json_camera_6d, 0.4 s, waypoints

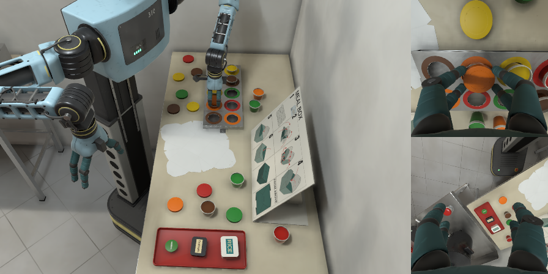R -284 70 936, 0 64 76, 56 -63 54, 112, tips 19 -66 131, 19 66 131, -19 66 131, -19 -66 131. L 39 -169 1556, 0 65 76, 4 -76 65, 42, tips 19 28 131, 19 -30 131, -19 -32 131, -19 31 131. Base. Camera 1134, 0 -64 -76
{"right": {"position": [-0.284, 0.070, 0.936], "rotation": [-0.831, -0.427, 0.356, 0.556, -0.634, 0.538], "gripper": 0.112, "thumb": [0.019, -0.066, 0.131], "index": [0.019, 0.066, 0.131], "middle": [-0.019, 0.066, 0.131], "ring": [-0.019, -0.066, 0.131]}, "left": {"position": [0.039, -0.169, 1.556], "rotation": [-0.999, -0.030, 0.025, 0.039, -0.763, 0.646], "gripper": 0.042, "thumb": [0.019, 0.028, 0.131], "index": [0.019, -0.030, 0.131], "middle": [-0.019, -0.032, 0.131], "ring": [-0.019, 0.031, 0.131]}, "base": [0.000, 0.000, 0.000]}

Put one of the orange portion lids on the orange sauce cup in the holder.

{"right": {"position": [-0.284, 0.070, 0.936], "rotation": [-0.831, -0.427, 0.357, 0.556, -0.634, 0.538], "gripper": 0.112, "thumb": [0.019, -0.066, 0.131], "index": [0.019, 0.066, 0.131], "middle": [-0.019, 0.066, 0.131], "ring": [-0.019, -0.066, 0.131]}, "left": {"position": [0.038, -0.153, 1.551], "rotation": [-0.999, -0.026, 0.027, 0.037, -0.761, 0.647], "gripper": 0.065, "thumb": [0.019, 0.041, 0.131], "index": [0.019, -0.041, 0.131], "middle": [-0.019, -0.041, 0.131], "ring": [-0.019, 0.041, 0.131]}, "base": [0.000, 0.000, 0.000]}
